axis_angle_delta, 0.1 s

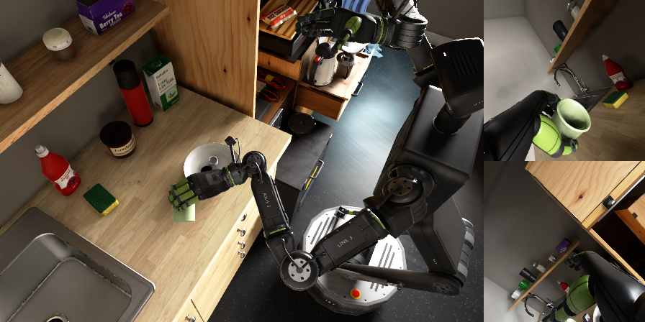R 383 100 509, 41 91 -4, 91 -41 5, 96, tips 15 -12 123, 21 106 124, 4 106 125, -13 107 122, -28 104 102. L 563 463 138, 45 49 -74, -40 -63 -66, 59, tips 15 -10 124, 21 -84 125, 4 -84 125, -13 -82 122, -28 -81 109. Camera 194 767 990, 28 -48 -83, -86 -50 0

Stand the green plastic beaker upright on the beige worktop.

right position: 0.0 0.0 0.0; rotation: 0.75 -0.62 -0.22 0.1
left position: -0.7 1.8 0.1; rotation: -0.60 -0.72 0.36 9.4; gripper: 4.4; thumb: 0.0 -1.5 -0.1; index: 0.0 0.7 -0.1; middle: 0.0 0.6 -0.1; ring: 0.0 0.2 0.0; little: 0.0 0.0 0.0
